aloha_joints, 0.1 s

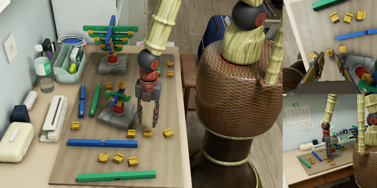R joints -28 13 45 100 -1 22 -48, 433 216 101, 0 -1 -100, 98 -22 0, 41. Torso joints 265. Camera 493 1158 955, -3 -79 -61, -100 4 0
[-0.493, 0.221, 0.786, 1.753, -0.013, 0.377, -0.845, 0.31, 0.265]

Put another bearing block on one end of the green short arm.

[-0.494, 0.253, 0.805, 1.737, 0.001, 0.337, -0.859, 0.31, 0.265]
